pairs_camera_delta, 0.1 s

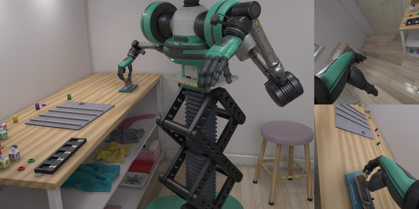R -199 -168 2116, 3 95 32, -85 19 -49, 21, tips 15 29 124, 24 65 126, 6 65 125, -10 40 66, -21 39 59. L 167 -60 945, 4 95 31, 79 -22 58, 96, tips 15 12 123, 21 -106 124, 4 -106 125, -13 -107 122, -28 -104 102. Base. Camera 576, -4 -95 -31

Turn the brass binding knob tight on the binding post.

R: position x=-1 y=+0 z=+0 rotation rx=-0.6 ry=-13.3 rz=-4.6 grip=-3 thumb thumb_x=+0 thumb_y=+4 thumb_z=+0 index index_x=+0 index_y=-2 index_z=+0 middle middle_x=+0 middle_y=-1 middle_z=+0 ring ring_x=+0 ring_y=+0 ring_z=-1 little little_x=+0 little_y=+1 little_z=-1 | L: position x=+0 y=+1 z=+0 | base forward=+0 left=+0 turn_left=+0.0
